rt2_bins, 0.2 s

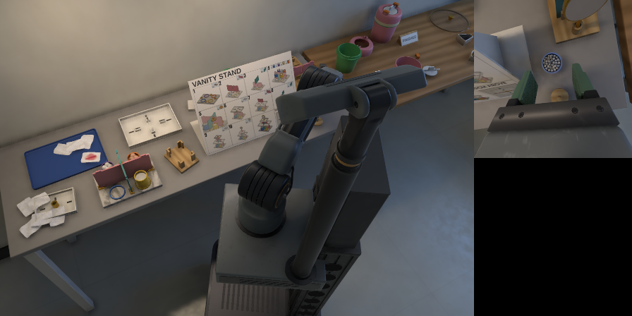R -140 -580 102, 28 -58 -77, -90 -44 0, 62. Base. Camera 105 562 1219, 3 -59 -81, -100 -8 1

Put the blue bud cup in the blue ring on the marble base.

0 135 116 117 127 127 131 87 128 128 128
